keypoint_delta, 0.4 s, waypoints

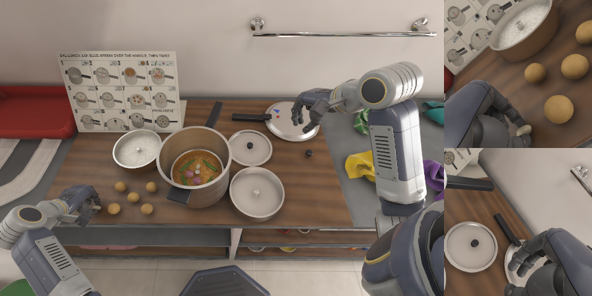R 217 439 390, 0 100 0, -40 0 92, 15, tips 15 31 125, 24 62 125, 6 62 126, -10 41 66, -21 39 60. L -402 665 245, 0 100 2, -3 2 -100, 2, tips 15 -34 125, 16 -58 127, 6 -43 74, -10 -40 66, -21 -39 60. Base. Head -9 54. Camera 693, 0 81 58, 100 0 0

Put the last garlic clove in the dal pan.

R500500500498500504501500496t500500500i500500500m500499500r500500499l499500500 L500489500500500505500500496t501491497i501509496m500500496r500500496l501500497 B500500500 E501500
